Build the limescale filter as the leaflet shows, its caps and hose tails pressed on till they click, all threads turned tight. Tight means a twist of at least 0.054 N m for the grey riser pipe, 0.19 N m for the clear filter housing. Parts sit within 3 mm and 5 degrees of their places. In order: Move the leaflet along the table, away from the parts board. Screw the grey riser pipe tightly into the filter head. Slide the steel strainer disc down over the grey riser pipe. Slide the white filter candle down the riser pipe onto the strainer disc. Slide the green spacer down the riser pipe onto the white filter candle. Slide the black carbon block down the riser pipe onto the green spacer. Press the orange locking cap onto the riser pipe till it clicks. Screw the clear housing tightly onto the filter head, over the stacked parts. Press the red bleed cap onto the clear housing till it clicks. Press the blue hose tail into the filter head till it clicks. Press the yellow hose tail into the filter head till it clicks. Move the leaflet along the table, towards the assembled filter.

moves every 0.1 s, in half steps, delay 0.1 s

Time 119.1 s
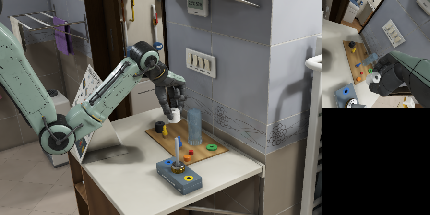C522 R501627548516598493547499589032t519529648i531580650m508580649r486552567e415618502

R505508412499506502500
R505534446497504501500
R502538475
R500520493
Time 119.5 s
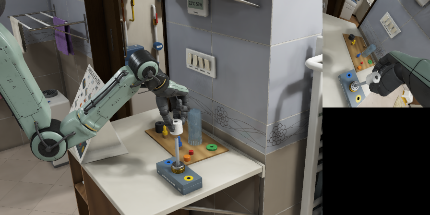C522 R502631533515599492550499586032t519529648i531580650m508580649r486552567e412619497

R500506500
hold
hold
hold
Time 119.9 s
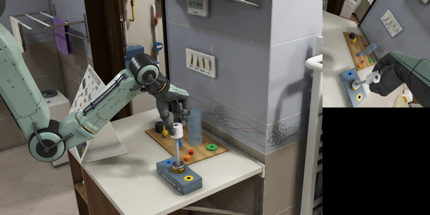C522 R502632532515599491551500586032t519529648i531580650m508580649r486552567e411620496

hold
hold
R497504501
R496510499
R497514498
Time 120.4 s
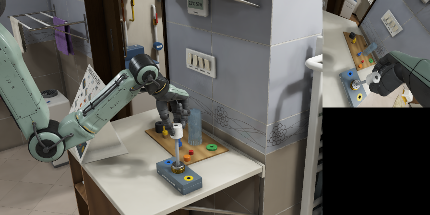C522 R502633532515598491551500586032t519529648i531580650m508580649r486552567e410620496

R498514499
hold
hold
R500500500
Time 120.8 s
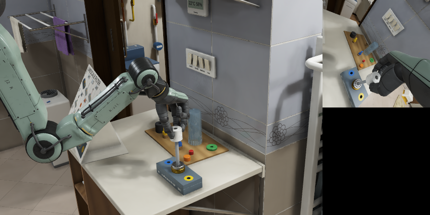C522 R502635532515598491551500586032t519529648i531580650m508580649r486552567e409620496

hold
R500502500
R500516500
R500534500
R500548500
R500552500
